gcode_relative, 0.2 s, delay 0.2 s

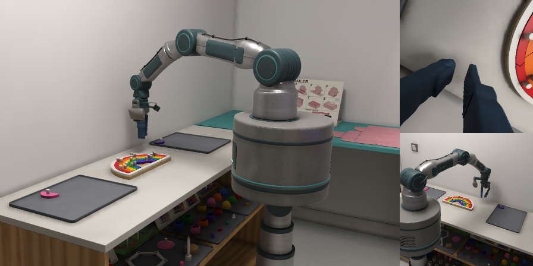R 615 -436 845, -1 1 -100, 3 100 1, 18. Base. Camera 113 1530 1332, 11 -97 -23, -99 -12 2

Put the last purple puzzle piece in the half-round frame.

G91 G1 X0.7 Y0.2 Z-4.6 A0.0 B0.1 C0.3 S18.2
